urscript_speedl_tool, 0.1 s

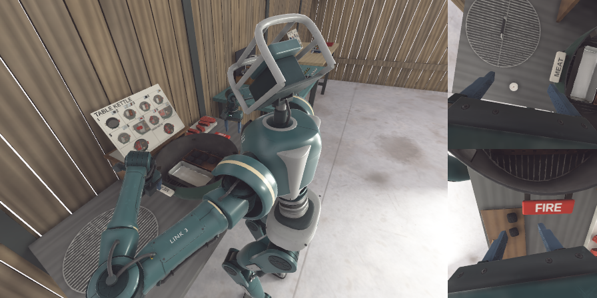R 11 628 995, 0 100 0, -94 0 35, 64. L -319 556 459, -26 95 16, 53 0 85, 110. Base. Camera 856, -4 61 79, 100 7 0

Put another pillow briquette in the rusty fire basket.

speedl(in_tool([-0.125, -0.083, 0.165, -0.01, 0.01, -0.15]), a=5) # right
rq_move(107) # right
speedl(in_tool([0.000, 0.000, 0.000, 0.00, 0.00, 0.00]), a=5) # left
rq_move(0) # left
set_base([0.000, 0.000, 0.00])
